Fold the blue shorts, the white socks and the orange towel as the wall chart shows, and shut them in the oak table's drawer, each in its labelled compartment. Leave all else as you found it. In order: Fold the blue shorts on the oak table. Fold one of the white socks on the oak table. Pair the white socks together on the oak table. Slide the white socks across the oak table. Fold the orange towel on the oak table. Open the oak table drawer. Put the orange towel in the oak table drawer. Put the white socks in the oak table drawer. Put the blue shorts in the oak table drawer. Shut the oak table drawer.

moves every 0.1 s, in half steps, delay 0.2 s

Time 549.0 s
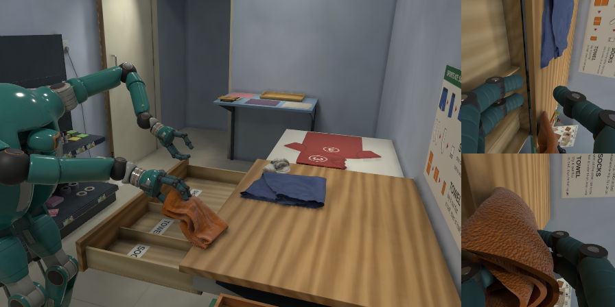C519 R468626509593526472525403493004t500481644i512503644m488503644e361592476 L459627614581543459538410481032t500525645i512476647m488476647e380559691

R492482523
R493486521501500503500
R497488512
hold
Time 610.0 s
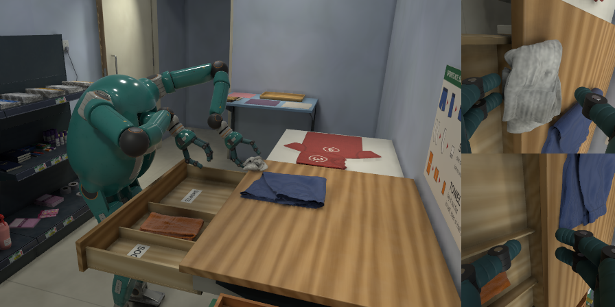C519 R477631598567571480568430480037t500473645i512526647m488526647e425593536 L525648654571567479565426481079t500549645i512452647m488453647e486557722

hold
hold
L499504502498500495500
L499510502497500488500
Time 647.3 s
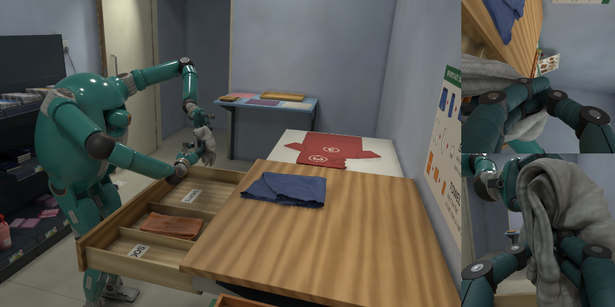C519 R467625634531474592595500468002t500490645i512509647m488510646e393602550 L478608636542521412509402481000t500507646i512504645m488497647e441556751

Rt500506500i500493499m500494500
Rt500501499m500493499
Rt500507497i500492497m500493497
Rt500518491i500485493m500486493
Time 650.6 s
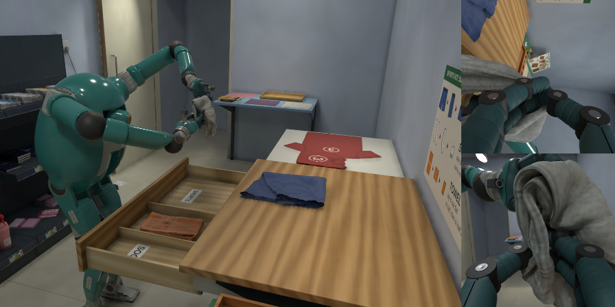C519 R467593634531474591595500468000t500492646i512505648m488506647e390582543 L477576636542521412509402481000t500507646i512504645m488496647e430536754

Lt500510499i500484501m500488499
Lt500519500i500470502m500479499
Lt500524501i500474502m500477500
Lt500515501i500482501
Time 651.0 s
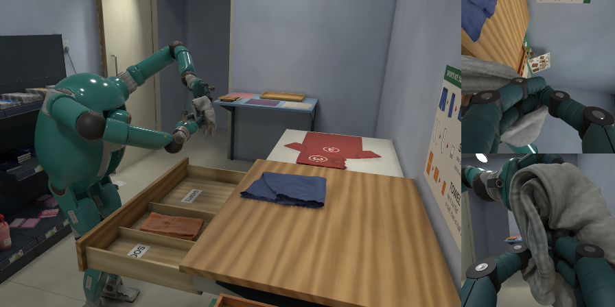C519 R467593634531474591595500468000t500492646i512505648m488506647e390582543 L477576636542521412509402481000t500508644i512500644m488495646e430536754

Lm500492500
Lt500501500m500498501
hold
hold
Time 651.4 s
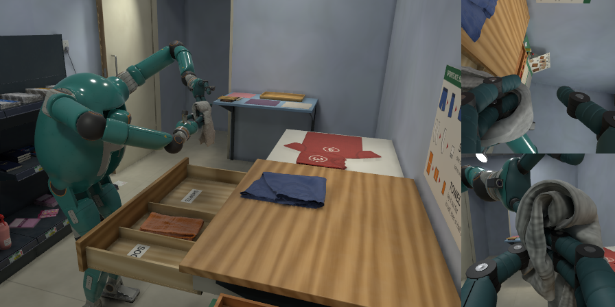C519 R467593634531474591595500468000t500492646i512505648m488506647e390582543 L478576636542521412509402481039t500529645i512473647m488473646e430536754

hold
hold
hold
hold
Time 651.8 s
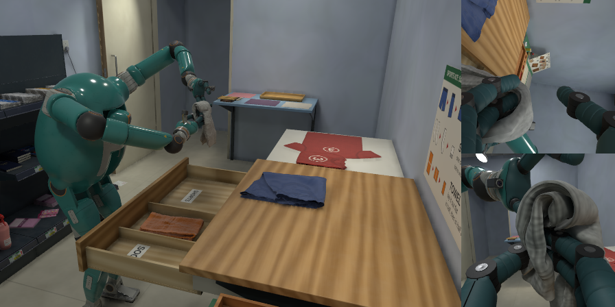C519 R467593634531474591595500468000t500492646i512505648m488506647e390582543 L477576636542521412509402481040t500529645i512472647m488472647e430536754

L498500505
L493502521
L487502534500498500500
L484500541500496500500
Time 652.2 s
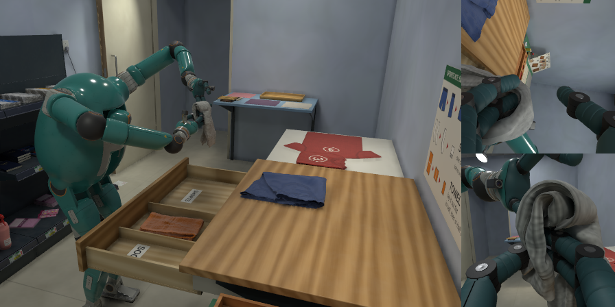C519 R467593634531474591595500468000t500492646i512505648m488506647e390582543 L477576637542521412509402481040t500529645i512472647m488472647e430536755

L484500541500496500500
L485502539500496500500
L485502539
L485500539500498500500
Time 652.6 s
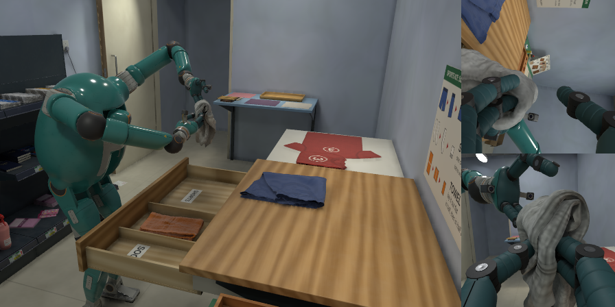C519 R467593634531474591595500468000t500492646i512505648m488506647e390582543 L474576646544521413509402481040t500529645i512472647m488472647e425536762

L485506544500494500500
L486518551502486501500
L485526557505480504500e464508536
L486530560506478505500e466522542
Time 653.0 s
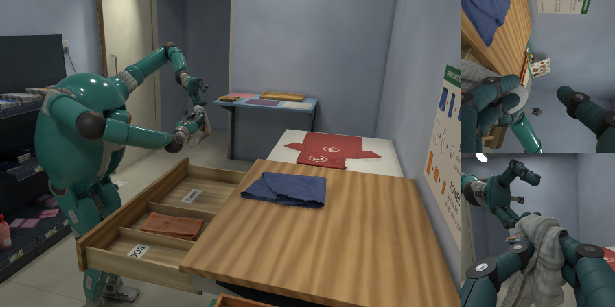C519 R467593634531474591595500468000t500492646i512505648m488506647e390582543 L471577655548521415510402481040t500529645i512472647m488472647e418538770

L489530554505480504500e471524535
R500500500 L494520532504488502500e484516521
hold
hold
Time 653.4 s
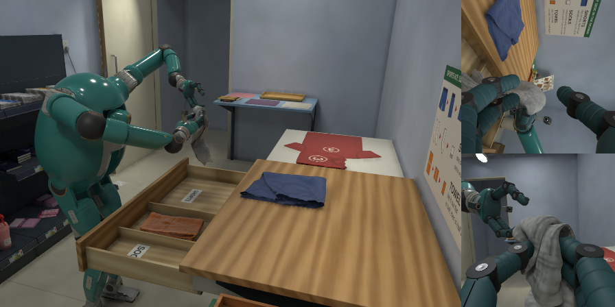C519 R467593634531474591595500468000t500492646i512505648m488506647e390582543 L468583667560525424516403480040t500529645i512472647m488472647e411542778

hold
hold
hold
hold
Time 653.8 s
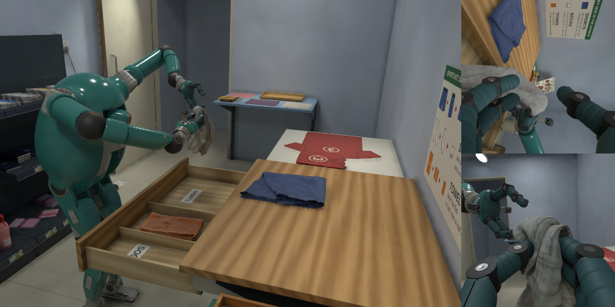C519 R467593634531474591595500468000t500492646i512505648m488506647e390582543 L468584667560526424516403480040t500529645i512472647m488472647e411543779

hold
hold
hold
hold
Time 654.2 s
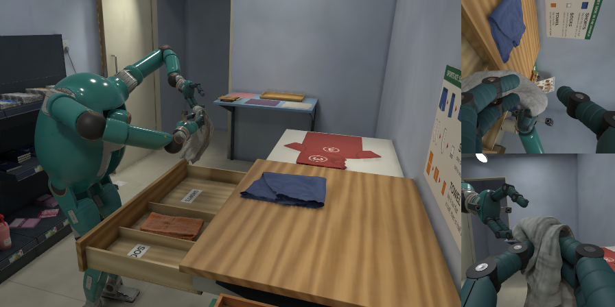C519 R467593634531474591595500468000t500492646i512505648m488506647e390582543 L468584667560526424516403480040t500529645i512472647m488472647e411542779

hold
hold
hold
hold
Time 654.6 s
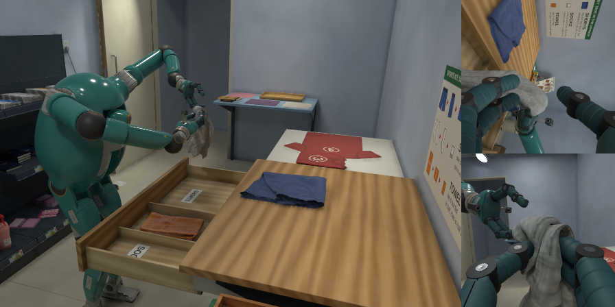C519 R467593634531474591595500468000t500492646i512505648m488506647e390582543 L468583667560526424516403480040t500529645i512472647m488472647e411542779

hold
hold
hold
hold
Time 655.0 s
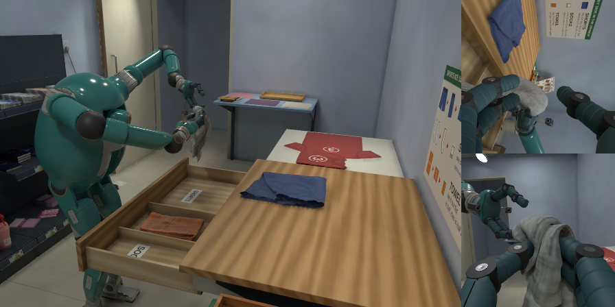C519 R467593634531474591595500468000t500492646i512505648m488506647e390582543 L468583667560526424516403480040t500529645i512472647m488472647e411542779

hold
hold
hold
hold
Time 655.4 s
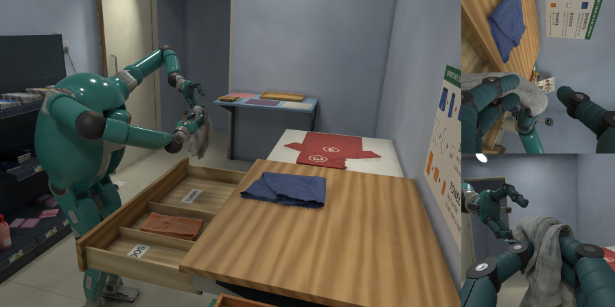C519 R467593634531474591595500468000t500492646i512505648m488506647e390582543 L468584667560526424516403480040t500529645i512472647m488472647e411542779

hold
hold
hold
hold
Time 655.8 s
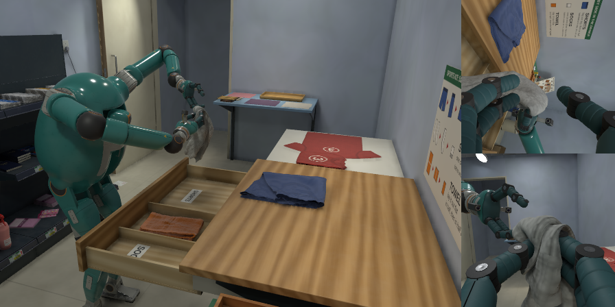C519 R467593634531474591595500468000t500492646i512505648m488506647e390582543 L468584667560526424516403480040t500529645i512472647m488472647e411542779

hold
hold
hold
hold
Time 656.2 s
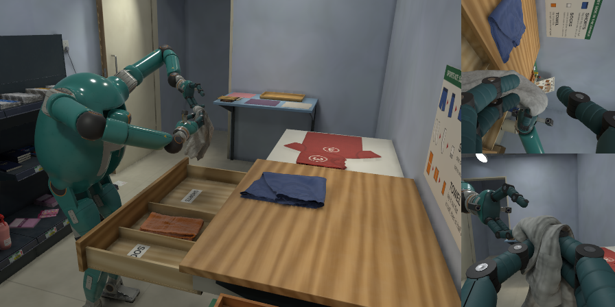C519 R467593634531474591595500468000t500492646i512505648m488506647e390582543 L468584667560526424516403480040t500529645i512472647m488472647e411542779

hold
hold
hold
hold
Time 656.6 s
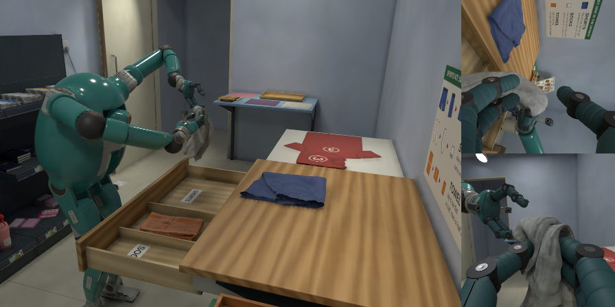C519 R467593634531474591595500468000t500492646i512505648m488506647e390582543 L468583667560526424516403480040t500529645i512472647m488472647e411542779

hold
hold
hold
hold
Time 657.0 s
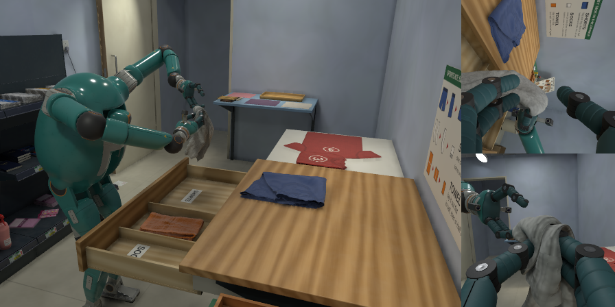C519 R467593634531474591595500468000t500492646i512505648m488506647e390582543 L468583667560526424516403480040t500529645i512472647m488472647e411542779

hold
hold
hold
hold
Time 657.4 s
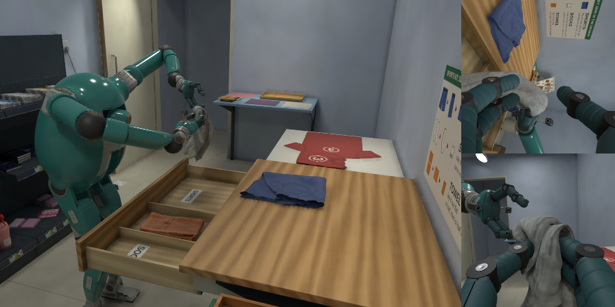C519 R467593634531474591595500468000t500492646i512505648m488506647e390582543 L468583667560526424516403480040t500529645i512472647m488472647e411542779

hold
hold
hold
Lt500501500i500499500m500499500
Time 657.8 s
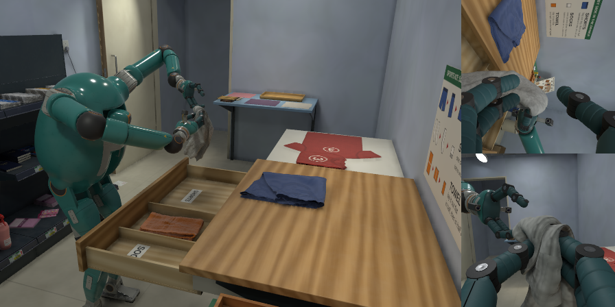C519 R467593634531474591595500468000t500492646i512505648m488506647e390582543 L468583667560526424516403480040t500529645i512472647m488472647e411542779

R499496493494510504500 L498506504500502500500t500509500i500491500m500491500
R497492488485520509500 L499510508501504498500t500510500i500490500m500490500
R496488485482524511500 L500512511502504496500
R496490485482524511500 L500512509502504496500t500503500e497520512
R498492484482524510500 L500514509502504496500e497522512
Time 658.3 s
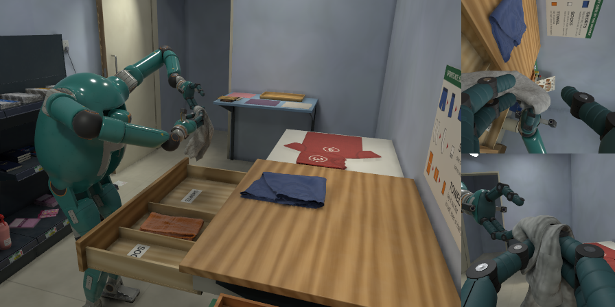C519 R467592633538480590592501461000t500492646i512505648m488506647e386580540 L468585668559526423515403479053t500536645i512466647m488466647e410544780

R498490484481526509500 L500514509502504496500e495518511
R498490486481526509500 L500512509e495516511
R495492487482524511500 L500514509501504498500
R496490489482522510500 L500512509502504496500
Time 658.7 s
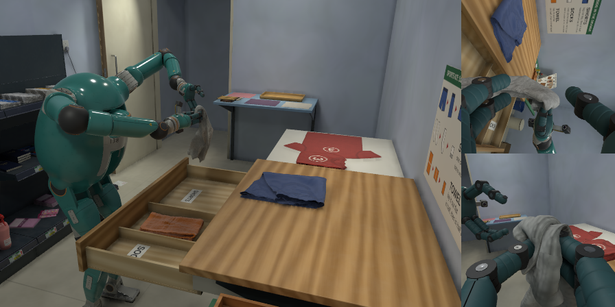C519 R467590629556495583583501444000t500492646i512505648m488506647e378575535 L468587670557525422512403478059t500539645i512463647m488463647e409548782

R496494489482520510500 L500512509502504496500
R498494486482522510500 L499512508502504496500
R498490484482526510500 L500512509502504496500
R498490484482526510500 L500512511501504498500
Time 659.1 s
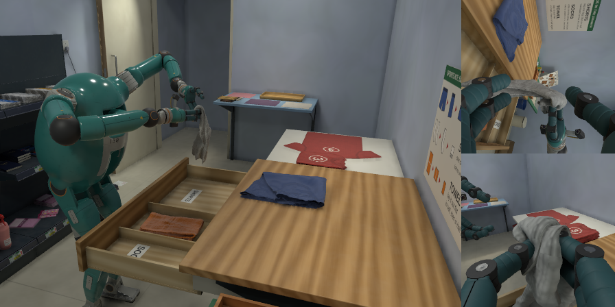C519 R466589627567508574574498433000t500492646i512505648m488506647e373585532 L468590672556525421510403476059t500539645i512462647m488463647e408551784

R500490485482526510500 L500514511501504498500
R500492485481522513500 L501516507502504496500
R502496486483516519500 L500518504502506495500
R503498484483514523500 L501520503502506495500
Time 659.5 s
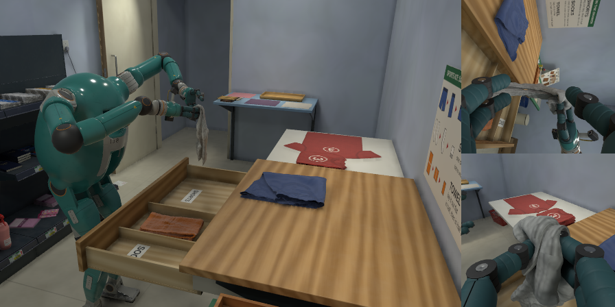C519 R466587622579524556559493420000t500493646i512505648m488506647e374591533 L468593674554524419506403475059t500539645i512462647m488463647e407553785

R503500484482514525500 L503520503503506493500
R501500483483514523500 L503520503501508492500
R503500484483514523500 L502520505501508494500
R502500486483514523500 L502520505502506495500
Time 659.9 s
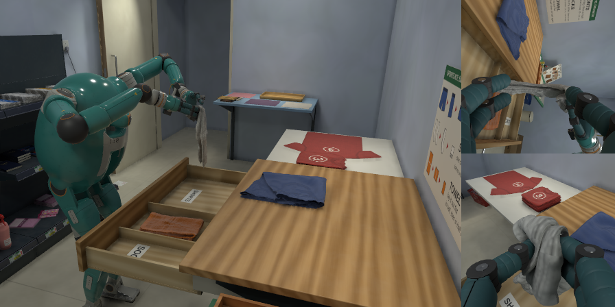C519 R467587619580542543551490414000t500493646i512505648m488506647e378581535 L468597675551523417501404473059t500539645i512462647m488463647e408554785

R502500486481512522500e526454520 L503520503503506493500
R503500484481512522500 L501520503502506495500
R503498484483514523500 L501518503502506495500
R502500486483514523500 L503518503501506492500
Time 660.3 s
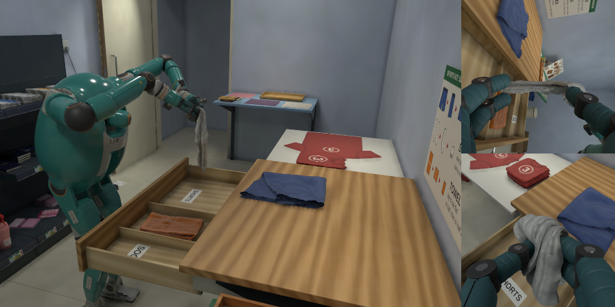C519 R467588615575560528544487411000t500493646i512505648m488506647e384573538 L468601675548522415495404472059t500539645i512462647m488463647e409556785

R505500485483514523500 L503520503501508492500
R505500485483514523500 L500522504502508495500
R502498486483514523500 L502520505502506495500
R502498490482500516500 L502516501502506495500
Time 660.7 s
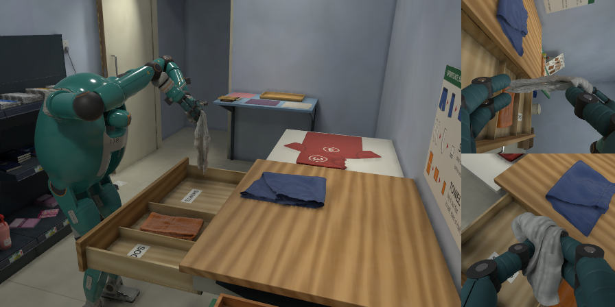C519 R468588611566574513537483409000t500493646i512505648m488506647e390566544 L469606676544521413489405471059t500539645i512462647m488463647e410557785

R502498496481482507500 L501514498502504496500
R502498496483474503500 L501512498500504496500
R503498499483472503500 L501512498500504496500
R503498499483470503500 L501512498502504496500
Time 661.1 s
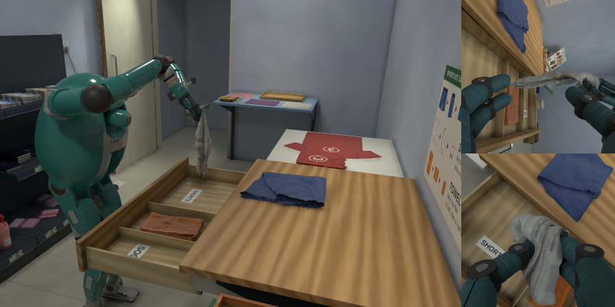C519 R468588609557582502540475412000t500493646i512505648m488506647e394561549 L469609676541521411484406470059t500539645i512462647m488463647e412558784

R503498499483470503500 L503512497502504496500e506508501
R503496499483472503500e502490505 L503512497502504496500
R502498501483472503500 L501512498500504496500
R502494501484472502500 L501508498500504496500
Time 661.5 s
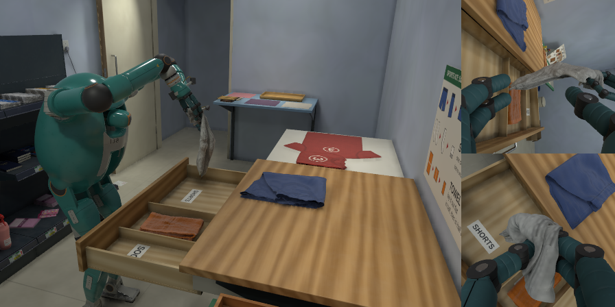C519 R468587608554584504558466426000t500493646i512505648m488506647e394561549 L469612676539520410480406471059t500539645i512462647m488463647e414559783

R503502499485472504500 L501514498501504498500
R503498499483470503500 L503510497502504496500
R503498499483470503500 L503512499
R502498501483472503500 L501512498500502496500
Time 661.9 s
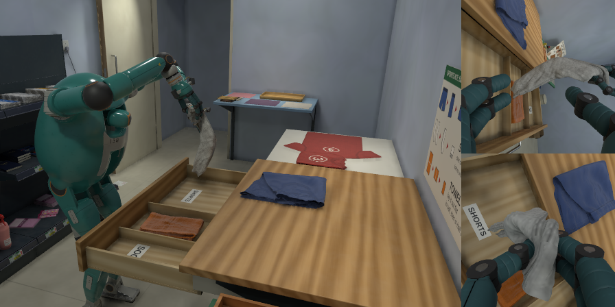C519 R469587608551586504571460442000t500493646i512504648m488506647e395559550 L469614675537519409477407471059t500539645i512462647m488463647e416560782

R502496501483472503500 L501512498500504496500
R503496499483472503500 L503512499500504496500
R503498499483472503500 L503512497502504496500
R503498499483472503500 L502512496502504496500
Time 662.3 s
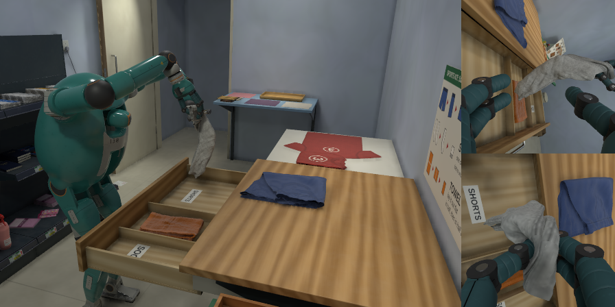C519 R469586608548588504584456467000t500493646i512504648m488506647e396558552 L470617675535518408473408471059t500539645i512462647m488463647e418561781

R502498501483470503500 L501510498502504496500
R502498501483470503500 L501512498500504496500
R503498499484472502500e501488507 L501512498500504496500
R503498499488482501500 L503508499
